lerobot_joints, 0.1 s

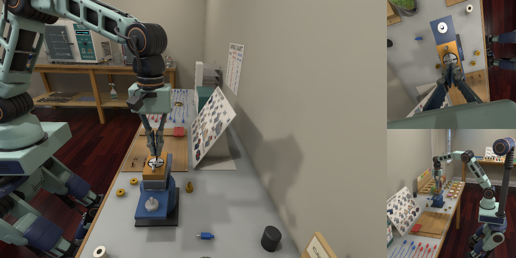R joints 3 31 -22 79 12 72 64, 552 -169 220, 0 0 -100, -100 0 0, 3. Torso joints 336. Base. Camera 631 -600 514, 6 88 -47, 100 -5 3
{"j1.pos": 3.2, "j2.pos": 30.9, "j3.pos": -22.1, "j4.pos": 79.5, "j5.pos": 11.9, "j6.pos": 71.8, "j7.pos": 63.9, "grip.pos": 2, "t1.pos": 335.9, "forward.pos": 0.0, "left.pos": 0.0, "turn_left.pos": 0.0}

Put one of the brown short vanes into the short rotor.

{"j1.pos": 3.3, "j2.pos": 31.2, "j3.pos": -22.0, "j4.pos": 80.0, "j5.pos": 12.0, "j6.pos": 71.1, "j7.pos": 63.8, "grip.pos": 0, "t1.pos": 335.9, "forward.pos": 0.1, "left.pos": 0.2, "turn_left.pos": 0.0}
